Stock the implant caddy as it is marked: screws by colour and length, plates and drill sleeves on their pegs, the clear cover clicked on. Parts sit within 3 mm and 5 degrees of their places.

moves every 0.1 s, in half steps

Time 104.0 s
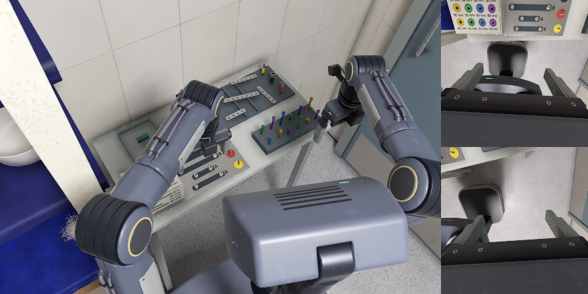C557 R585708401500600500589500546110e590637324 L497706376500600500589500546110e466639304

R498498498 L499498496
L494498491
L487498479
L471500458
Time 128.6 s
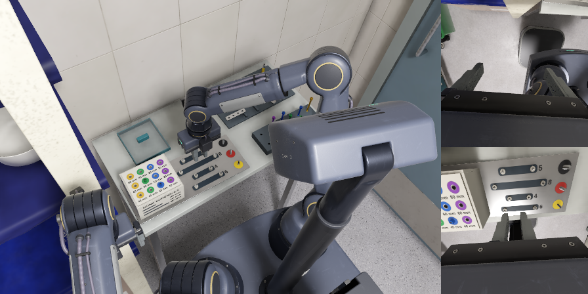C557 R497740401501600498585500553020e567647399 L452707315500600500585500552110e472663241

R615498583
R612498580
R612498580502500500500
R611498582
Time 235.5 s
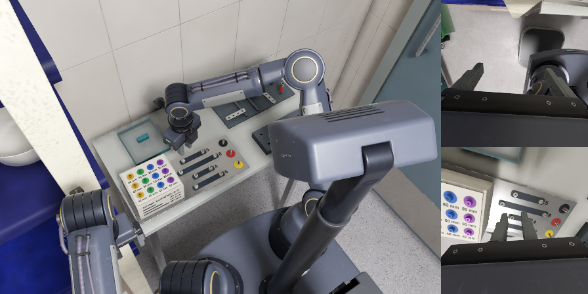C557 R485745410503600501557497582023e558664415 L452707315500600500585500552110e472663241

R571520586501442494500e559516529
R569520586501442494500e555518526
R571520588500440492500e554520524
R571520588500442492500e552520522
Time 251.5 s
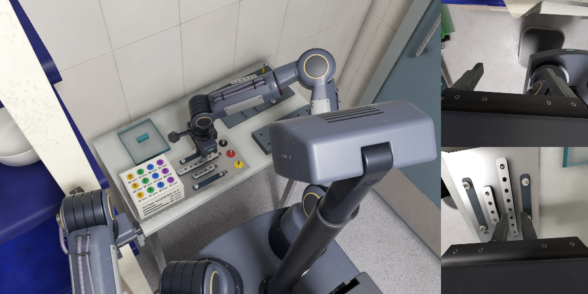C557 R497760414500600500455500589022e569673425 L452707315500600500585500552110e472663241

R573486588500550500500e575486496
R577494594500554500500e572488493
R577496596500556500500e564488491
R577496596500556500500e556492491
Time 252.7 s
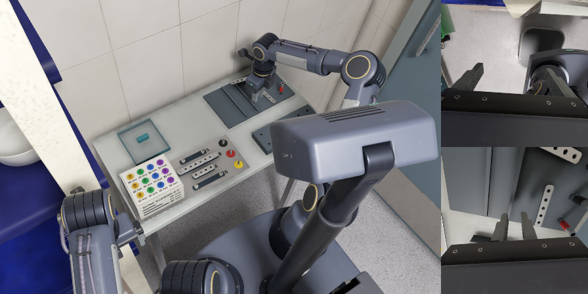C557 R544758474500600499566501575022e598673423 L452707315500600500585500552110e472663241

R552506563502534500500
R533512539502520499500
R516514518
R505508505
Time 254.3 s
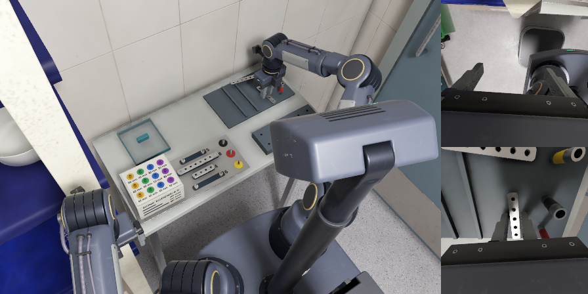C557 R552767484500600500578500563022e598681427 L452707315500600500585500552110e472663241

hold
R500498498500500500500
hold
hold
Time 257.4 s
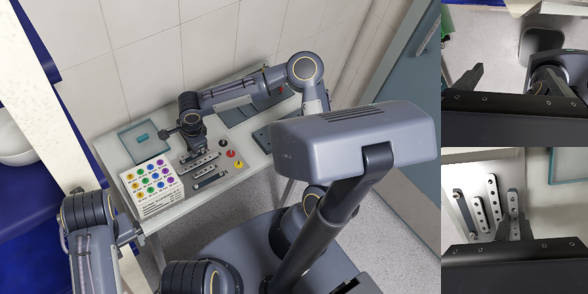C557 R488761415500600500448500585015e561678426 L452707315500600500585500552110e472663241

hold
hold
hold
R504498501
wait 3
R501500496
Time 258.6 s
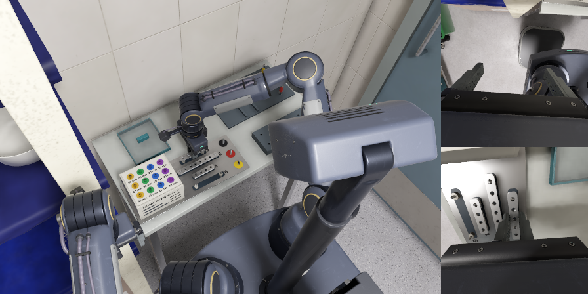C557 R488763415499600500448500585015e561679427 L452707315500600500585500552110e472663241

R502514499
R502512499
R500508498
R500504498
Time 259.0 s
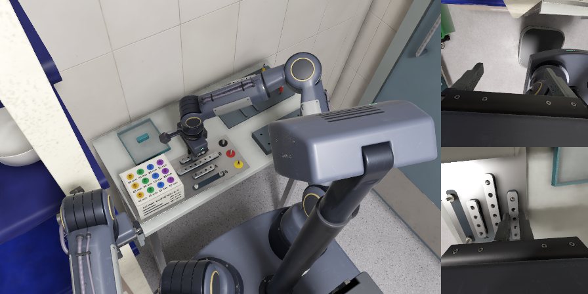C557 R488766415500600500448500585015e561680427 L452707315500600500585500552110e472663241

hold
hold
R502500499500500500510
R502500499500500500507
hold
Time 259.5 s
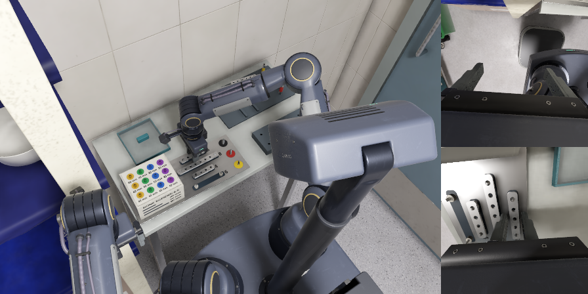C557 R488766415500600500448500585025e561680427 L452707315500600500585500552110e472663241

hold
R502492500
R505478503
R514466524
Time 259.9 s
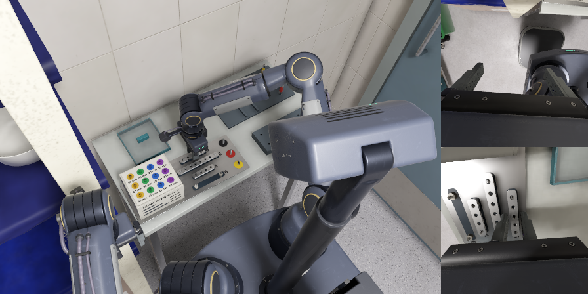C557 R489764416500600500448500585022e561679427 L452707315500600500585500552110e472663241

R531466555500500502500
R546474586499502504500e564500510
R559486608499502504500e571510514
R566492622499502504500e569514513
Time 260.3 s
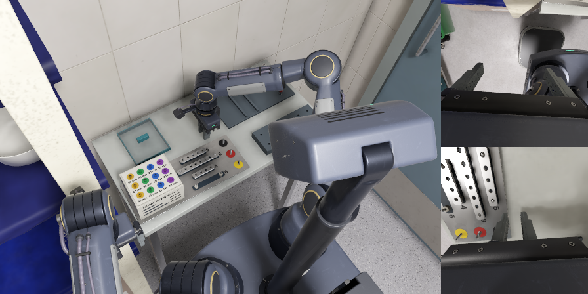C557 R499759435497600499448499586022e573678428 L452707315500600500585500552110e472663241

R566494622501502504500e560514509
R565494620501504504500e551518509
R566492622501504504500e543522509
R565492620499502504500e532528510
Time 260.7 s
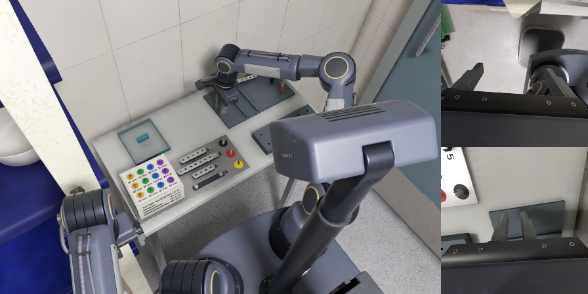C557 R512758461494600499450498587022e585682430 L452707315500600500585500552110e472663241

R566494622501502504500
R566494622501502504500
R565494620501504504500
R559496610
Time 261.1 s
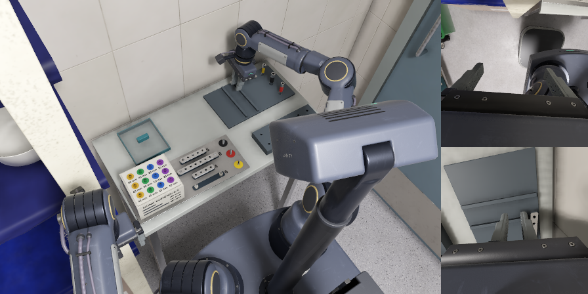C557 R526757487491600498452497588022e587689433 L452707315500600500585500552110e472663241

R552500598501502502500
R536506571
R521512540
R508512517
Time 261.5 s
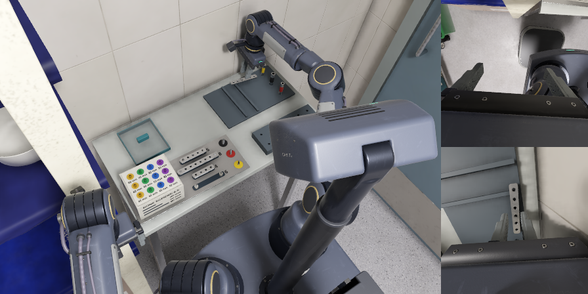C557 R533759500490599498453497588022e582696435 L452707315500600500585500552110e472663241

hold
R500500498500500500500
R500498498
hold
hold
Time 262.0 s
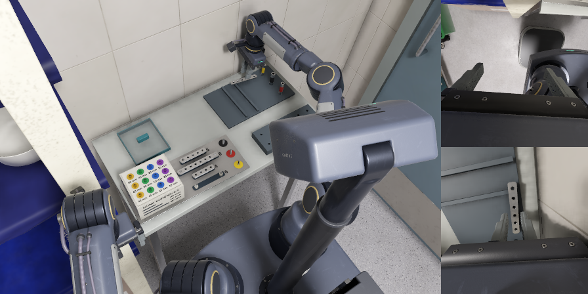C557 R533759500490599498453497588022e582697436 L452707315500600500585500552110e472663241

hold
hold
R499498498
hold
R499498498
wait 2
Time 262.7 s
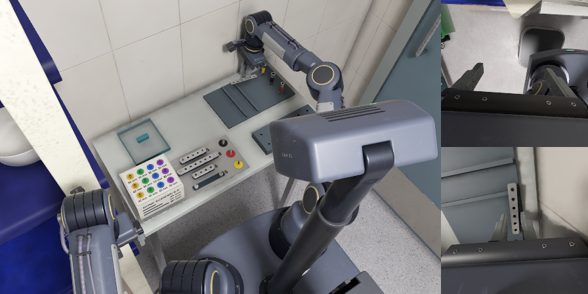C557 R532759500490599498453497588022e581697436 L452707315500600500585500552110e472663241

R501510496500502500500
R499520496
R499526498e503518503
R499524498e503520505
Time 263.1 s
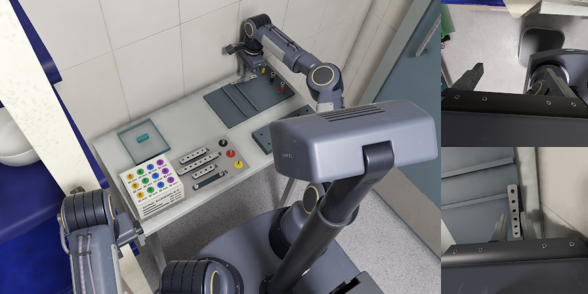C557 R532763500490599498453497588022e582699436 L452707315500600500585500552110e472663241

R500518498
R500510498
hold
hold
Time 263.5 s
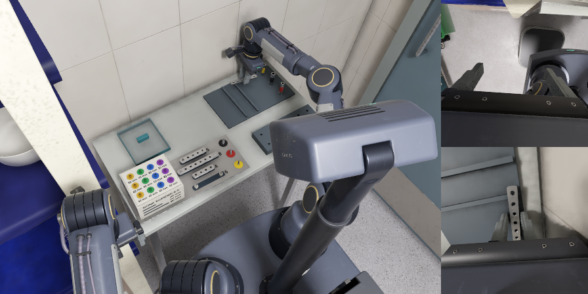C557 R532766500490599498453497588022e582701436 L452707315500600500585500552110e472663241

R500498498502500500478
hold
hold
hold
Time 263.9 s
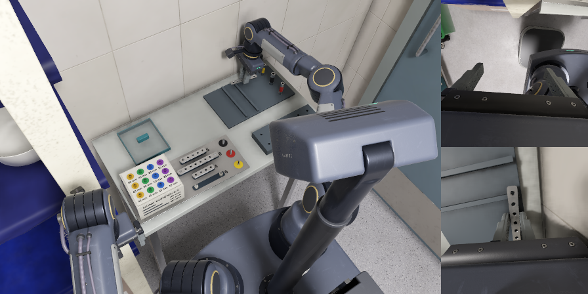C557 R532766500490599499453496588015e583700436 L452707315500600500585500552110e472663241

hold
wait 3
R500486494
R496474483
R488472451500500498500
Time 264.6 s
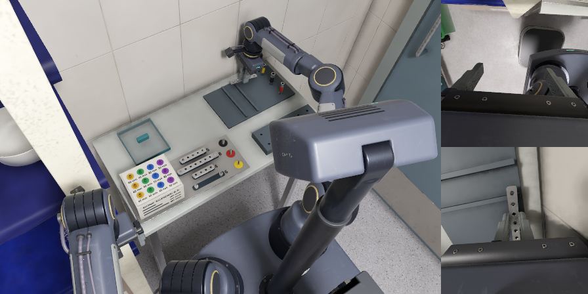C557 R531764498490599499453496588015e584698436 L452707315500600500585500552110e472663241

R477480418499498498500
R471486387499498496500
R466488374500498498500
R464490367500498498500e525450475
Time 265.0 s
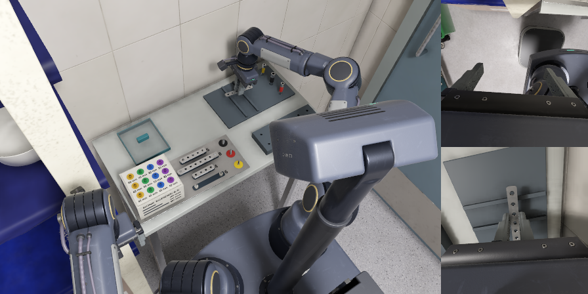C557 R525761478492600500452496588015e591687431 L452707315500600500585500552110e472663241

R463490363499498496500e512456478
R463490363499496496500e499458481
R461488362499496498500e488458481
R462490365499498498500e480462482
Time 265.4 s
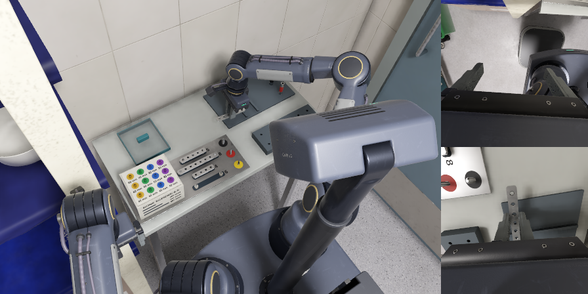C557 R518759450495600500450498587015e592677427 L452707315500600500585500552110e472663241

R462492365499498496500e469466484
R464492367e460472488
R462496365499496496500e451476490
R462496366e440480491
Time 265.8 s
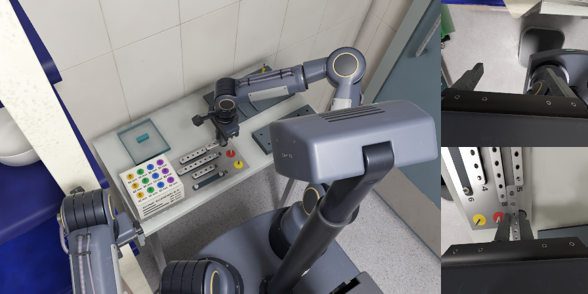C557 R510758422498600500449499586015e584671424 L452707315500600500585500552110e472663241

R463500371500498498500e432486491
R469502385500498498500
R475506405499498498500
R484512440
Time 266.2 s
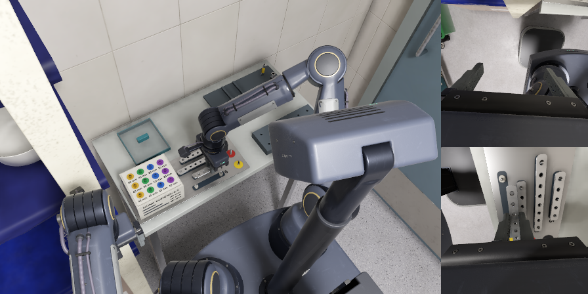C557 R503759398500600500448500585015e570668422 L452707315500600500585500552110e472662241

R494516467
R499510487
hold
hold
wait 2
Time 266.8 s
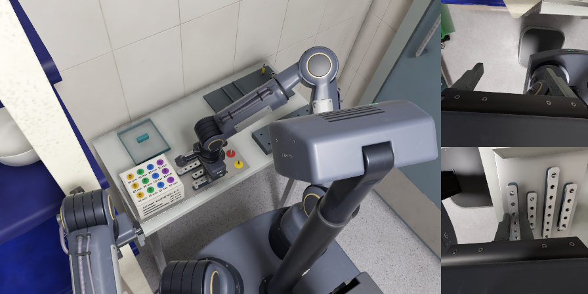C557 R502761394500600500448500585015e567669422 L452707315500600500585500552110e472663241

R502500500
hold
hold
R502498500
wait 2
R502500499
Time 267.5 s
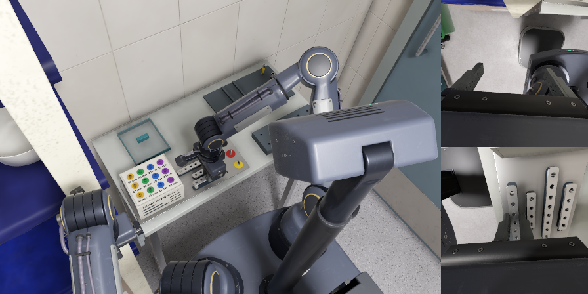C557 R501761394500600500448500585015e567669422 L452707315500600500585500552110e472663241

R502504499502500500500
R502510499
R502514499
R502514499
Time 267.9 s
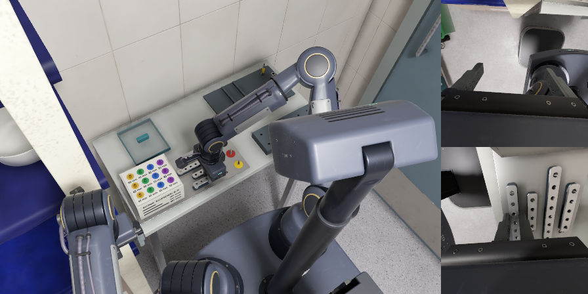C557 R502763394500600500448500585015e566670422 L452707315500600500585500552110e472663241

R502514500
R502512499
R502508499
R502504499
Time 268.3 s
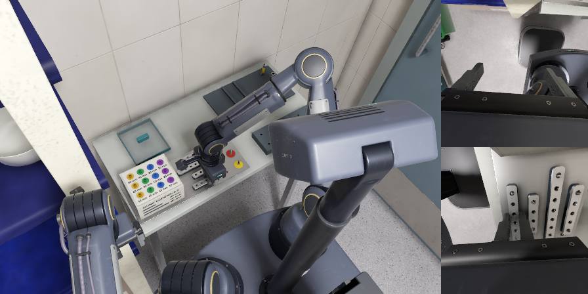C557 R502766394500600500448499585015e565671423 L452707315500600500585500552110e472663241

hold
hold
R502502500500500500510
R502502500500500500507
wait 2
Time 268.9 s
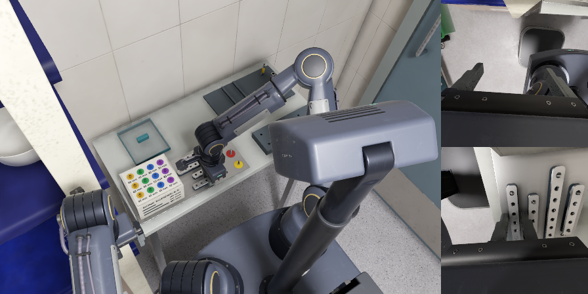C557 R502766394500600501448499585025e565671423 L452707315500600500585500552110e472663241

hold
hold
R502492499
R504478501
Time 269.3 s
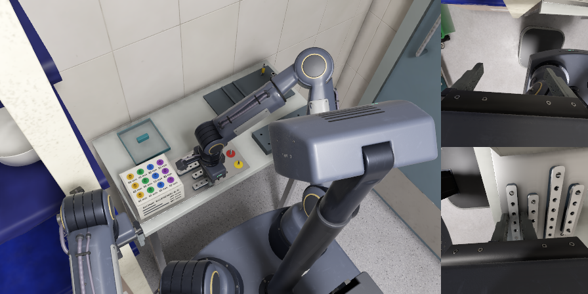C557 R502766394500600501448499585022e565671423 L452707315500600500585500552110e472663241

R515468516500506500500e528488495
R531464541500516500500e555482495
R549468568501530502504e579476489
R564476588503544503500e591472482
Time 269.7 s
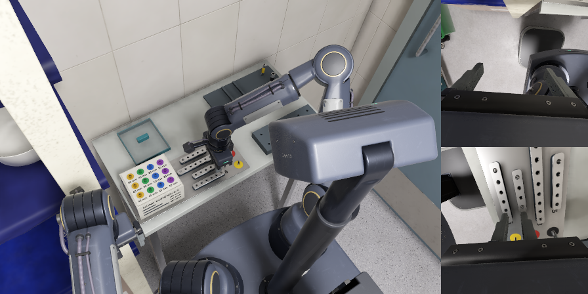C557 R509759404499600501461498592024e575667421 L452707315500600500585500552110e472662241

R573482601503552503500e593474476
R576484606503554503500e586476470
R574486605503552503500e574480469
R574486605503552505500e564484469
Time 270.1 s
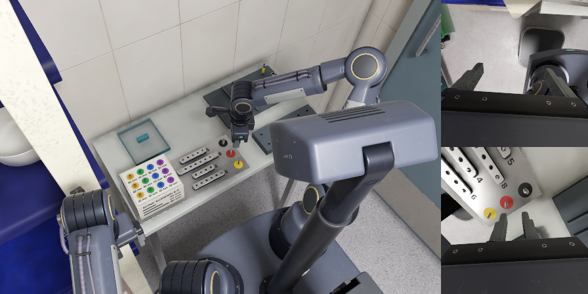C557 R524755426498600504499496600026e593662415 L452707315500600500585500552110e472663241

R575484604503554505500e554488473
R573484603503554505500e545492476
R573484603503554505500e537496483
R573484603503552505500e530500489
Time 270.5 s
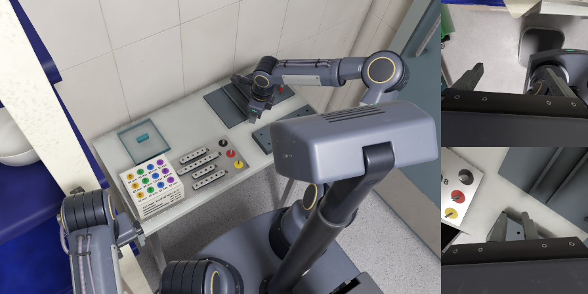C557 R540752448496600507538495592026e603660410 L452707315500600500585500552110e472663241

R574484605502552507500e526506494
R574484605502552507500e523512500
R573486601502552507500
R571484601502552507500
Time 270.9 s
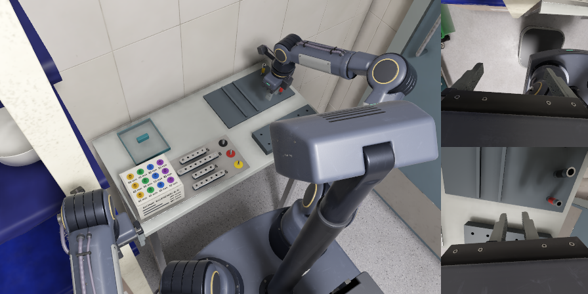C557 R555749470494599510570497571026e608662410 L452707315500600500585500552110e472663241

R566488591502546507500
R553494575500538506500
R538502553501524504500
R523510531501512502500
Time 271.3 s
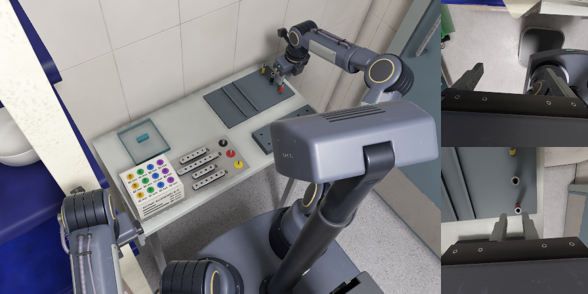C557 R565749485492599512585501553026e609667414 L452707315500600500585500552110e472663241

R511510513
R503504503500500498500
R500500498
hold
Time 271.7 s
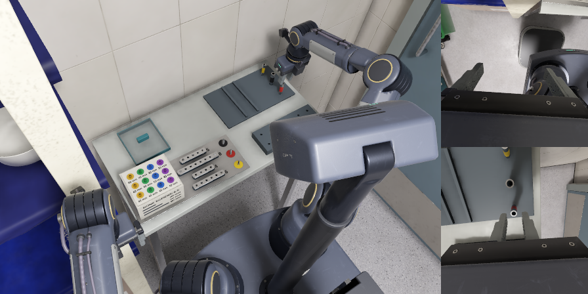C557 R566750486493599512585500552026e609668415 L452707315500600500585500552110e472663241

hold
hold
hold
R499498498
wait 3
R500510498
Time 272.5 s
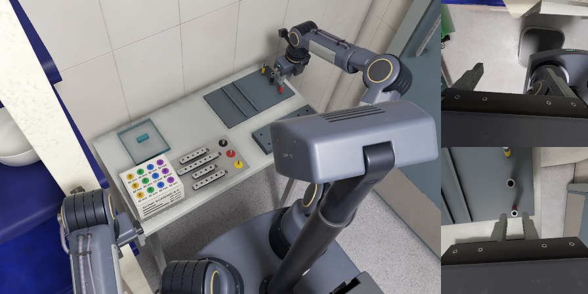C557 R566750486493599512585500553026e609668415 L452707315500600500585500552110e472663241

R498524500e506514508
R498532501
R500530502
R500520500
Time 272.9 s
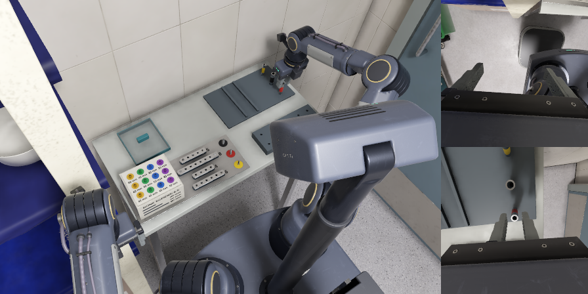C557 R566756486493599512585500553026e609671417 L452707315500600500585500552110e472663241

R500510500
hold
R500500498
R500498498502500500474
